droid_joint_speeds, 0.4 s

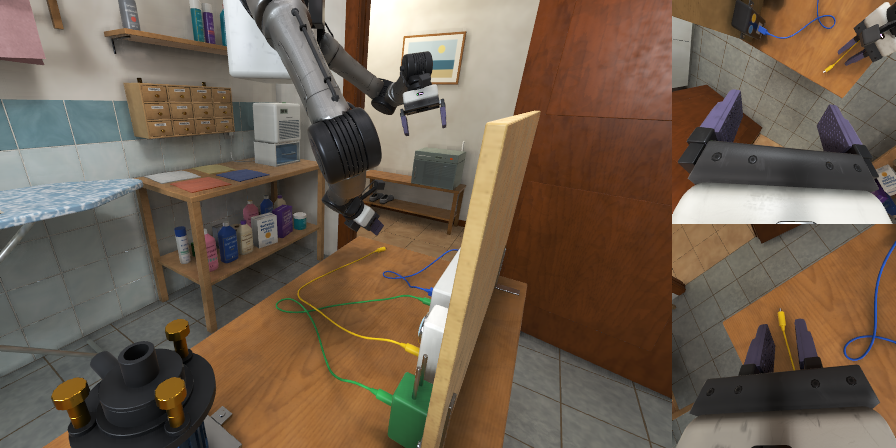R joints 34 37 -110 107 -34 -50 -87, 293 -76 106, 60 47 -65, 61 -79 -1, 28. L joints 56 25 -71 120 -125 87 -20, 422 -2 394, 19 -33 -92, -94 20 -27, 94. Torso joints 580. Base. Camera 232 -956 462, -6 93 -37, 100 7 3

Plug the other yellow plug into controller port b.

[-0.08, -0.22, 0.05, -0.37, -0.07, 0.15, 0.10, 0.70, 0.00, 0.00, 0.00, 0.00, 0.00, 0.00, 0.00, 0.00, 0.000, 0.000, 0.000, 0.000]
